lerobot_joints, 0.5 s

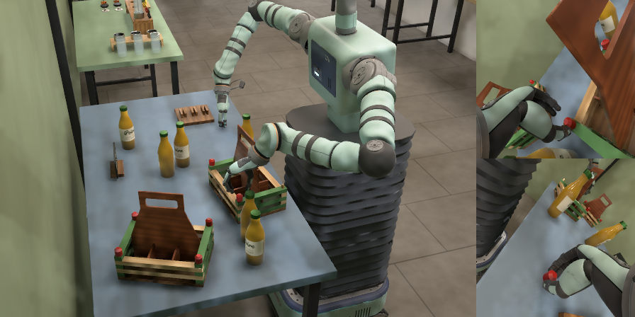R joints 39 91 -77 111 134 -26 -69, 336 -340 15, 0 0 -100, 39 92 0, 14, tips 13 26 104, 18 52 105, 3 52 105. L joints 42 74 -49 125 64 -70 72, 449 243 125, 0 0 -100, -97 24 0, 30, tips 13 -18 105, 17 -61 105, 3 -60 105. Torso joints 276. Base. Camera 802 1418 1019, -24 -81 -54, -96 29 -1
{"right_j1.pos": 39.0, "right_j2.pos": 90.6, "right_j3.pos": -76.8, "right_j4.pos": 110.7, "right_j5.pos": 133.6, "right_j6.pos": -26.4, "right_j7.pos": -68.9, "right_grip.pos": 17, "right_thumb_x.pos": 13.2, "right_thumb_y.pos": 25.8, "right_thumb_z.pos": 103.9, "right_index_x.pos": 17.7, "right_index_y.pos": 52.1, "right_index_z.pos": 105.5, "right_middle_x.pos": 3.0, "right_middle_y.pos": 52.3, "right_middle_z.pos": 104.9, "left_j1.pos": 41.8, "left_j2.pos": 74.1, "left_j3.pos": -48.9, "left_j4.pos": 125.1, "left_j5.pos": 64.1, "left_j6.pos": -69.9, "left_j7.pos": 72.4, "left_grip.pos": 37, "left_thumb_x.pos": 12.6, "left_thumb_y.pos": -18.3, "left_thumb_z.pos": 104.6, "left_index_x.pos": 17.5, "left_index_y.pos": -60.8, "left_index_z.pos": 105.2, "left_middle_x.pos": 3.3, "left_middle_y.pos": -60.3, "left_middle_z.pos": 105.0, "t1.pos": 276.0, "forward.pos": 0.0, "left.pos": 0.0, "turn_left.pos": 0.0}

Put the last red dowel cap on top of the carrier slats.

{"right_j1.pos": 43.8, "right_j2.pos": 98.3, "right_j3.pos": -75.0, "right_j4.pos": 118.6, "right_j5.pos": 132.9, "right_j6.pos": -30.7, "right_j7.pos": -60.2, "right_grip.pos": 0, "right_thumb_x.pos": 13.3, "right_thumb_y.pos": 31.7, "right_thumb_z.pos": 103.0, "right_index_x.pos": 17.4, "right_index_y.pos": 47.9, "right_index_z.pos": 104.4, "right_middle_x.pos": 3.0, "right_middle_y.pos": 52.1, "right_middle_z.pos": 104.8, "left_j1.pos": 44.8, "left_j2.pos": 82.4, "left_j3.pos": -45.7, "left_j4.pos": 126.3, "left_j5.pos": 75.7, "left_j6.pos": -65.7, "left_j7.pos": 62.9, "left_grip.pos": 66, "left_thumb_x.pos": 12.6, "left_thumb_y.pos": -6.0, "left_thumb_z.pos": 104.6, "left_index_x.pos": 17.5, "left_index_y.pos": -72.1, "left_index_z.pos": 105.2, "left_middle_x.pos": 3.3, "left_middle_y.pos": -72.6, "left_middle_z.pos": 105.0, "t1.pos": 276.0, "forward.pos": 0.0, "left.pos": 0.0, "turn_left.pos": 0.0}
